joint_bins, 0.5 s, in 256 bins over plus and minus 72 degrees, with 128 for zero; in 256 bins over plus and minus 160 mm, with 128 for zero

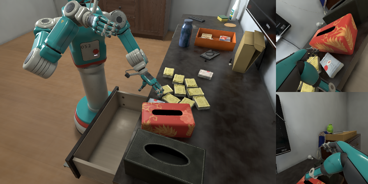R joints 97 18 -47 127 22 -89 113, 419 40 851, 49 80 -35, 86 -38 33, 63, tips 10 -8 81, 14 69 82, 3 70 83, -8 70 80, -19 69 68. L joints 39 23 -21 121 0 -94 55, 438 150 561, 21 -10 -97, -87 -47 -14, 63, tips 10 20 74, 14 -81 75, 3 -82 76, -8 -82 73, -19 -79 59. Torso joints 18. Camera 882 -124 1022, -68 34 -65, 45 89 0

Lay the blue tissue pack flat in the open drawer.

128 128 128 128 128 128 128 255 128 128 128 128 128 128 128 128 128 128 128 128 128 128 128 131 124 130 124 124 125 134 255 128 128 128 128 128 128 128 128 128 128 128 128 128 128 128 128
